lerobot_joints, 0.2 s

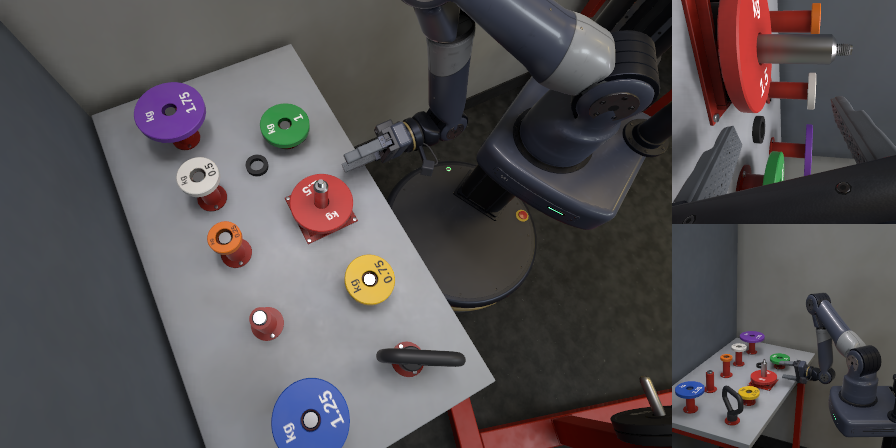R joints 65 72 123 -35 -95 65, 346 -309 874, 86 -49 -13, 24 19 95, 77. Torso joints 524. Base. Camera 693 -107 1558, -30 -19 -93, -60 80 3
{"j1.pos": 65.0, "j2.pos": 72.2, "j3.pos": 123.1, "j4.pos": -35.4, "j5.pos": -95.3, "j6.pos": 64.7, "grip.pos": 70, "t1.pos": 523.9, "forward.pos": 0.0, "left.pos": 0.0, "turn_left.pos": 0.0}

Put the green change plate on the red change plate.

{"j1.pos": 63.7, "j2.pos": 68.2, "j3.pos": 123.8, "j4.pos": -29.4, "j5.pos": -89.3, "j6.pos": 59.7, "grip.pos": 70, "t1.pos": 523.9, "forward.pos": 0.2, "left.pos": 0.1, "turn_left.pos": 0.0}
